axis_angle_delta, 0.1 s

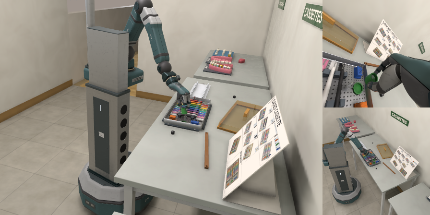R -96 -531 93, -8 -24 -97, -29 -92 26, 14, tips 16 27 124, 16 66 125, 7 45 62. Base. Camera -1242 -1104 656, 78 48 -41, 55 -83 7

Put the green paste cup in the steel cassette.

position: 0.2 0.0 -1.6; rotation: 0.12 0.58 0.81 1.0; gripper: 0.0; thumb: 0.1 1.0 -0.2; index: 0.1 -1.0 -0.2; middle: 0.0 0.0 0.0
base: 0.0 0.0 0.0
